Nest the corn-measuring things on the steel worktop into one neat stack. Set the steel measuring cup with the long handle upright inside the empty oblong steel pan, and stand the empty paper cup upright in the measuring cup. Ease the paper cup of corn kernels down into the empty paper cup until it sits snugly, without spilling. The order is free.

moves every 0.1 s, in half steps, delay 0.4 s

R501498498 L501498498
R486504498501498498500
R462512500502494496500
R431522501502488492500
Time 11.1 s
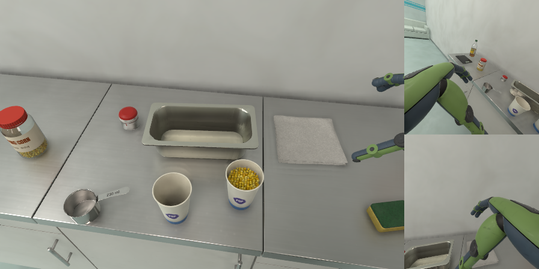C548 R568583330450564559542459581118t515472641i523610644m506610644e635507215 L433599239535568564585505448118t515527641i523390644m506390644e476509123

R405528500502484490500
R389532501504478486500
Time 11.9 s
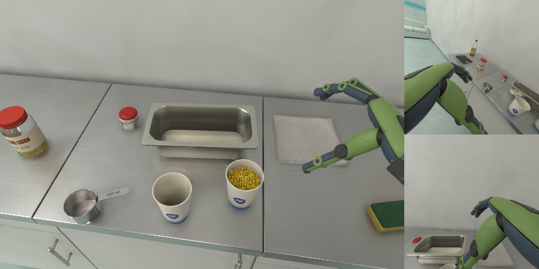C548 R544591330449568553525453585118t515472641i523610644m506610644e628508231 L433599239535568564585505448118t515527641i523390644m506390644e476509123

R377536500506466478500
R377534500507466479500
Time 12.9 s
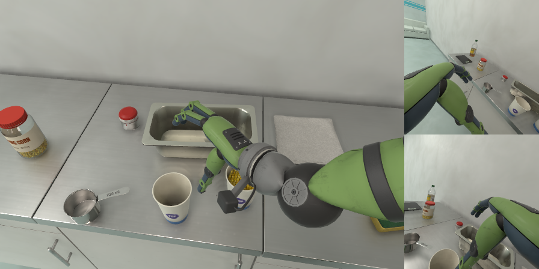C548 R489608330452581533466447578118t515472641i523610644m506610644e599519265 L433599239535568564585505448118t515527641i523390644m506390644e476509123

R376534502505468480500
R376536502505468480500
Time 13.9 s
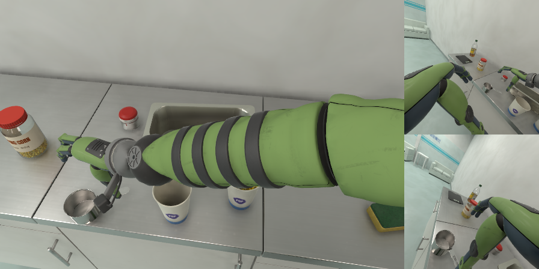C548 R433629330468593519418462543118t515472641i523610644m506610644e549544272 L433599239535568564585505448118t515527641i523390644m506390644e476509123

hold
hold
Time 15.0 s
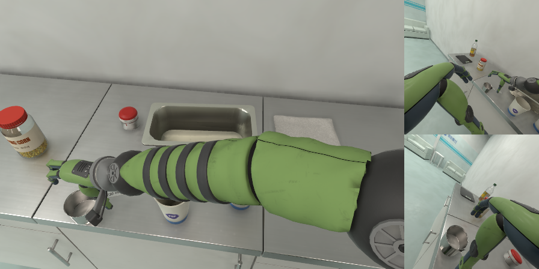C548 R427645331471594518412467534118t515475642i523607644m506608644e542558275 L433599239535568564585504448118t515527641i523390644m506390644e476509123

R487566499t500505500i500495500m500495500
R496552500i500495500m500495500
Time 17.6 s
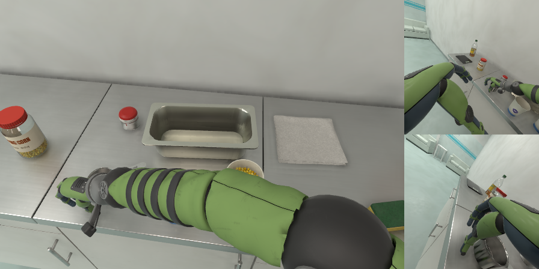C548 R421663331477596516410473534052t515505646i523572644m506573644e531572273 L433599239535568564585504448118t515527641i523390644m506390644e476509123

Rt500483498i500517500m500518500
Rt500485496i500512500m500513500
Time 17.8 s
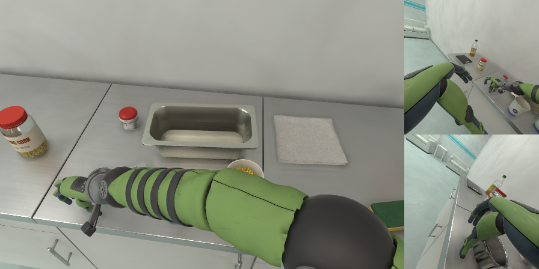C548 R421662331477596516410473534069t515499645i523583644m506583644e531572273 L433599239535568564585504448118t515527641i523390644m506390644e476509123

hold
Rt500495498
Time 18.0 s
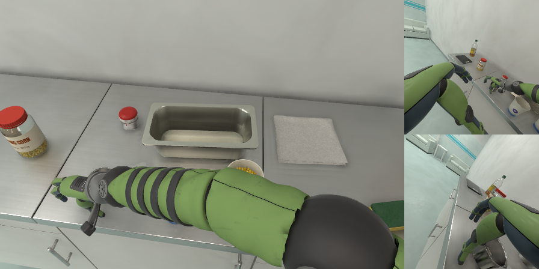C548 R421662331477596516410473534095t515487645i523598644m506597644e531572273 L433599239535568564585504448118t515527641i523390644m506390644e476509123

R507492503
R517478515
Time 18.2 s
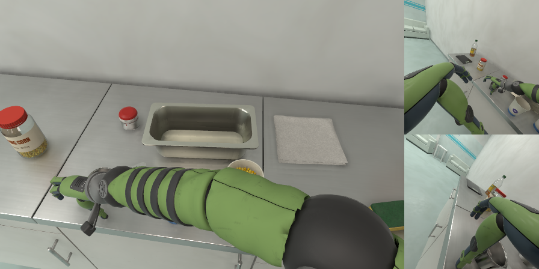C548 R421662331477596516410473534116t515477643i523608644m506608644e531572273 L433599239535568564585504448118t515527641i523390644m506390644e476509123

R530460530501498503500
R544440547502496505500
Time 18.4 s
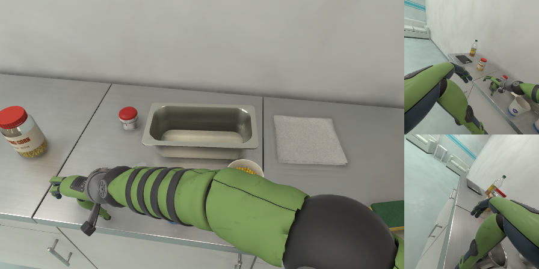C548 R421662331477596516410473534118t515473641i523610644m506610644e531572273 L433599239535568564585504448118t515527641i523390644m506390644e476509123

R553426558503494508500
R557420562502494510500
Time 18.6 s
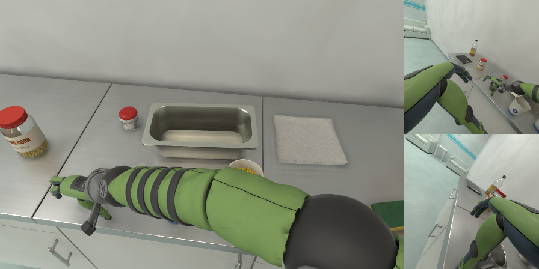C548 R422661331477596516410473534118t515472641i523610644m506610644e531571273 L433599239535568564585504448118t515527641i523390644m506390644e476509123

R555428557503494508500e564474538
R544452547502496505500
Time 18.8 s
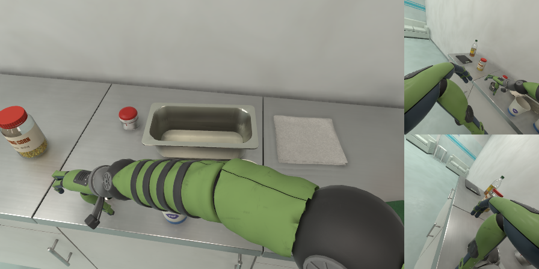C548 R425656336476596517410472533118t515472641i523610644m506610644e536568276 L433599239535568564585504448118t515527641i523390644m506390644e476509123

R531476532500496504500
R518492517
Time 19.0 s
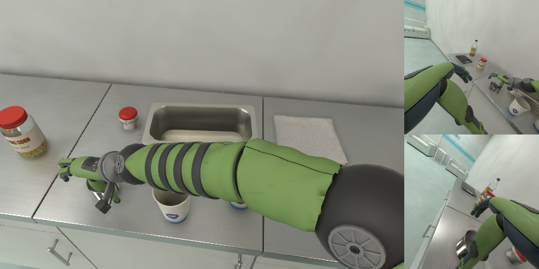C548 R429651340474595517410470532118t515472641i523610644m506610644e539566279 L433599239535568564585504448118t515527641i523390644m506390644e476509123

hold
hold
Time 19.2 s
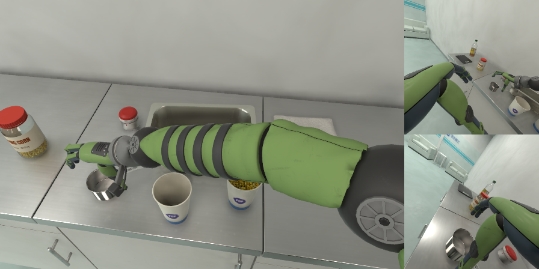C548 R434644346471594517410467530118t515472641i523610644m506610644e548563284 L433599239535568564585504448118t515527641i523390644m506390644e476509122

hold
hold
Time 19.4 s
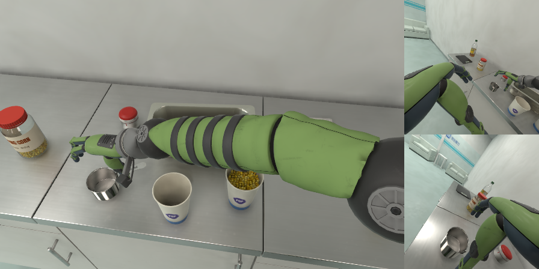C548 R436643348470594517410466529118t515472641i523610644m506610644e550563285 L433599239535568564585504448118t515527641i523390644m506390644e476509122

hold
hold
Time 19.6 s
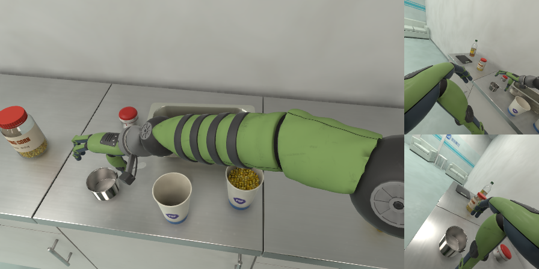C548 R436643348470594517410466529118t515472641i523610644m506610644e550563286 L433599239535568564585504448118t515527641i523390644m506390644e476509122

R501500498
hold
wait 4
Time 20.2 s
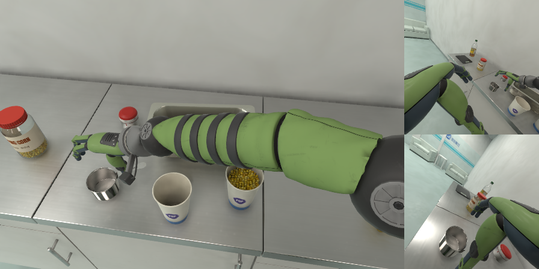C548 R436644348470594517410466529118t515472641i523610644m506610644e550564286 L433599239535568564585504448118t515527641i523390644m506390644e476509122

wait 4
R492514498500502496500t500510502i500497499m500496499
R480530500499502493500t500511502i500496499
R472550498498500490500i500496500m500495500
R473562501498500490500t500506502i500494500m500494500
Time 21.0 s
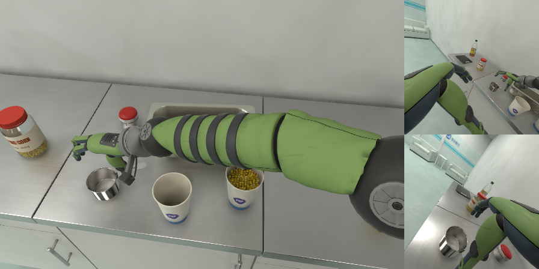C548 R436644348470594517410466529118t515472641i523610644m506610644e550564286 L433599239535568564585504448118t515527641i523390644m506390644e476509122

R481570502t500504502i500494500m500494500
R487568500500500496500t500505500i500495500m500495500
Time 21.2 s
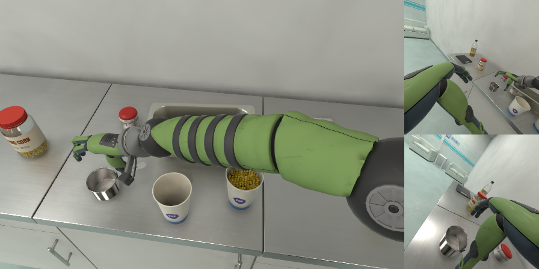C548 R434646348472595517410468530112t515480642i523607643m506607643e547565284 L433599239535568564585505448118t515527641i523390644m506390644e476509122

R496554500t500501501i500494500m500495500
R501536498i500494500m500495500
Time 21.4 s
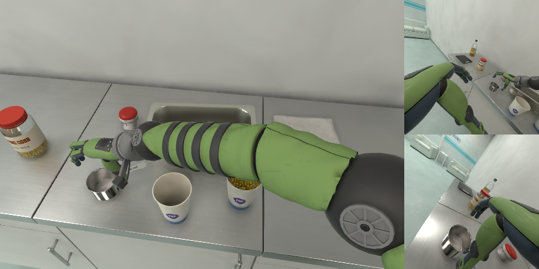C548 R432651348475596516409471530106t515483643i523605644m506604644e542570283 L433599239535568564585504448118t515527641i523390644m506390644e476509122

R503518499t499500501i500494500m500495500
Rt500505498i500494500m500495500
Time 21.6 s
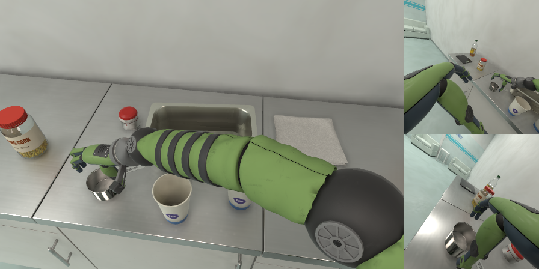C548 R431656348476596515409473530101t515485644i523601643m506601643e540573282 L433599239535568564585504448118t515527641i523390644m506390644e476509122

Rt500505498i500494500m500495500
Ri500495500m500495500
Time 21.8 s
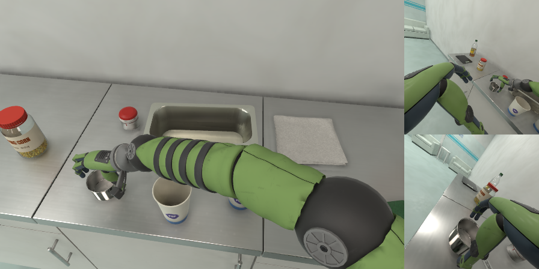C548 R430662348477596515408473530096t515486645i523597644m506597643e538579283 L433599239535568564585504448118t515527641i523390644m506390644e476509122

Ri500495500m500495500
Ri500495500m500495500
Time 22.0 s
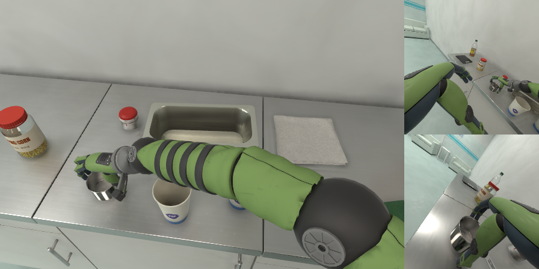C548 R430663348477596515408473530091t515488645i523593644m506595643e538579283 L433599239535568564585504448118t515527641i523390644m506390644e476509122

Rt500501499i500499500m501500500
Rt500505504i500496500m500499500
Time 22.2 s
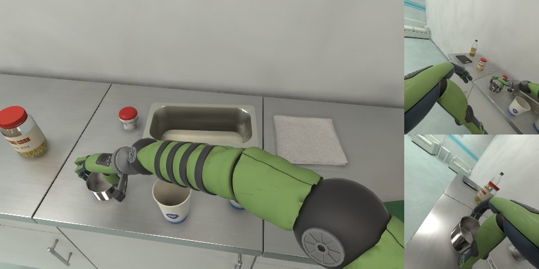C548 R430663348477596515408473530086t515489645i523590643m506591643e538579283 L433599239535568564585504448118t515527641i523390644m506390644e476509122

Rt500507504i500495500m500498500
Rt500506503m500497500
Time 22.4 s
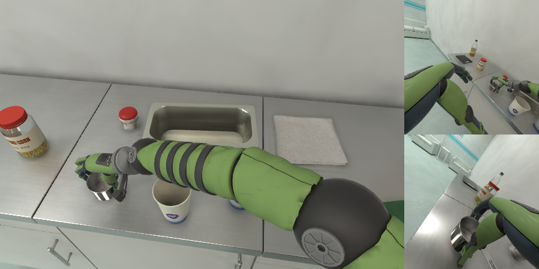C548 R430663348477596515408473530089t515486642i523590644m506590644e538579283 L433599239535568564585504448118t515527641i523390644m506390644e476509122

Rt500503501i500495500
R503496499
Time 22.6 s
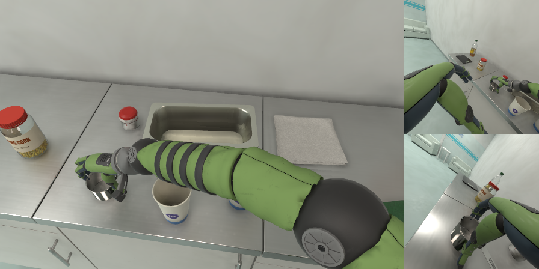C548 R430663348477596515408473530089t515486643i523590644m506591644e538579283 L433599239535568564585504448118t515527641i523390644m506390644e476509122

hold
hold
hold
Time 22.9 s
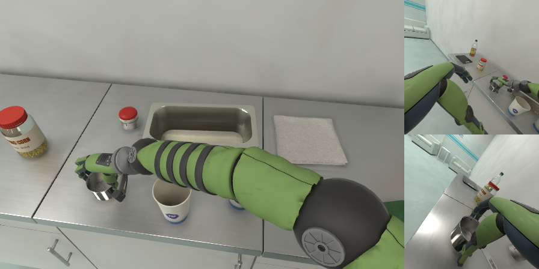C548 R430663348477596515408473530085t515489645i523589644m506590644e538579283 L433599239535568564585504448118t515527641i523390644m506390644e476509122

R504474500
R506448501
